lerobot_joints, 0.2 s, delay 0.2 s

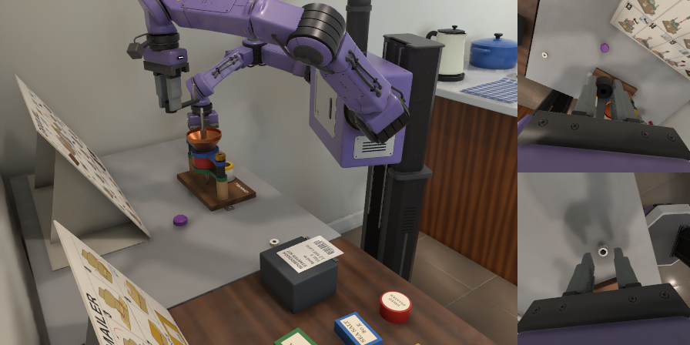R joints 102 56 72 112 -58 -96 -14, 469 -219 48, 0 0 -100, -99 -14 0, 33. L joints 141 23 52 72 -5 -115 -65, 545 166 324, 1 0 -100, 67 -74 1, 25. Torso joints 648. Base. Camera 489 1142 613, -13 -89 -44, -99 16 -2
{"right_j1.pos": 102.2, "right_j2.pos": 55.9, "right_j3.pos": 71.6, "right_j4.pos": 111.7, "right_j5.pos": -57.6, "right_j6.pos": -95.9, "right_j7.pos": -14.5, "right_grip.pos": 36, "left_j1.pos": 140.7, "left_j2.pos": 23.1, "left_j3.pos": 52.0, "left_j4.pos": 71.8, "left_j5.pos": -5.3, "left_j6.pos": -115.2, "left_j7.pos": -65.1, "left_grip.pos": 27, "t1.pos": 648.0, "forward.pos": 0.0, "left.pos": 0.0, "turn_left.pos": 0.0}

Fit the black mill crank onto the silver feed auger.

{"right_j1.pos": 102.3, "right_j2.pos": 55.8, "right_j3.pos": 71.6, "right_j4.pos": 111.7, "right_j5.pos": -57.4, "right_j6.pos": -96.0, "right_j7.pos": -14.4, "right_grip.pos": 36, "left_j1.pos": 148.1, "left_j2.pos": 7.6, "left_j3.pos": 46.2, "left_j4.pos": 70.2, "left_j5.pos": 8.2, "left_j6.pos": -110.1, "left_j7.pos": -28.7, "left_grip.pos": 1, "t1.pos": 647.1, "forward.pos": 0.0, "left.pos": 0.0, "turn_left.pos": 0.0}
